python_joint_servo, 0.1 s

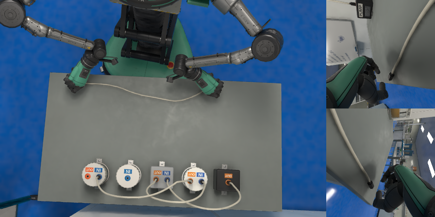R joints 87 44 -127 125 18 -102 78, 388 -254 36, 5 -73 -69, 100 7 0, 14, tips 17 26 106, 17 68 107, 6 43 75, -10 40 66, -22 39 60. L joints 85 58 -125 127 38 -115 100, 286 354 38, -43 59 -68, -82 -58 0, 14, tips 17 -27 106, 17 -68 108, 6 -43 74, -10 -40 66, -21 -39 60. Torso joints 283. Base. Camera 657 169 1474, -15 -1 -99, -19 98 2
right.servo_j([1.523, 0.775, -2.213, 2.185, 0.312, -1.784, 1.354])
right.gripper.move(0.014)
right.move_thumb(0.017, 0.026, 0.106)
right.move_index(0.017, 0.068, 0.107)
right.move_middle(0.006, 0.043, 0.075)
right.move_ring(-0.010, 0.040, 0.066)
right.move_little(-0.022, 0.039, 0.060)
left.servo_j([1.491, 1.010, -2.184, 2.222, 0.659, -1.999, 1.740])
left.gripper.move(0.014)
left.move_thumb(0.017, -0.027, 0.106)
left.move_index(0.017, -0.068, 0.108)
left.move_middle(0.006, -0.043, 0.074)
left.move_ring(-0.010, -0.040, 0.066)
left.move_little(-0.021, -0.039, 0.060)
torso.move(0.283)
base.move(0.000, 0.000, 0.000)

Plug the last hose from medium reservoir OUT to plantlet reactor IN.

right.servo_j([1.484, 0.746, -2.228, 2.130, 0.290, -1.762, 1.381])
right.move_thumb(0.018, 0.026, 0.106)
right.move_middle(0.006, 0.044, 0.075)
right.move_little(-0.021, 0.039, 0.060)
left.servo_j([1.442, 0.977, -2.186, 2.167, 0.645, -1.971, 1.768])
left.move_thumb(0.018, -0.026, 0.106)
left.move_middle(0.006, -0.044, 0.073)
left.move_ring(-0.010, -0.040, 0.065)
